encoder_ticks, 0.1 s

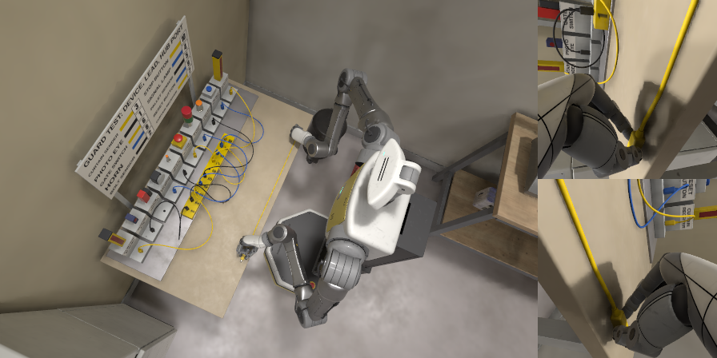R joints 37 63 -116 117 -15 -97 97, 374 -436 17, 4 -71 -71, 100 1 4, 3, tips 16 36 134, 17 64 135, 7 48 80, -11 43 71. L joints -9 25 -54 109 -50 -92 42, 371 266 17, 2 71 -70, -100 -1 -4, 2, tips 16 -37 134, 18 -62 135, 7 -47 78, -11 -44 70. Torso joints 871. Base. Camera 341 439 1580, 4 -34 -94, -91 -40 10
2473,2770,725,3380,1874,944,3156,3,16,36,134,17,64,135,7,48,80,-11,43,71,1949,2329,1438,3283,1484,1004,2526,2,16,-37,134,18,-62,135,7,-47,78,-11,-44,70,871,0,0,2048

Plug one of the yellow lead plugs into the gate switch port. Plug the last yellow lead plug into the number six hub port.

2473,2770,725,3380,1874,944,3157,0,20,66,120,22,35,121,7,47,77,-11,43,69,1949,2329,1438,3283,1484,1004,2526,0,20,-69,120,24,-31,119,7,-47,75,-11,-44,67,871,0,0,2048
